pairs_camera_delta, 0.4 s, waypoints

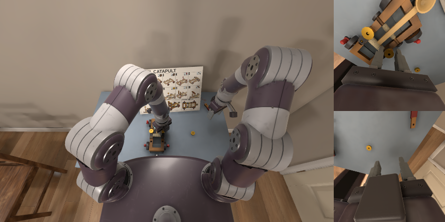R 260 19 741, -1 54 84, 85 -44 29, 53. L -25 117 793, 0 54 84, 79 -51 32, 33. Base. Head 0 57. Camera 806, 0 -54 -84

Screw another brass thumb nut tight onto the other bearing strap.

R: position x=+0 y=+0 z=+0 | L: position x=+0 y=+0 z=+0 rotation rx=-0.1 ry=-29.1 rz=-45.5 | base forward=+0 left=+0 turn_left=+0.0
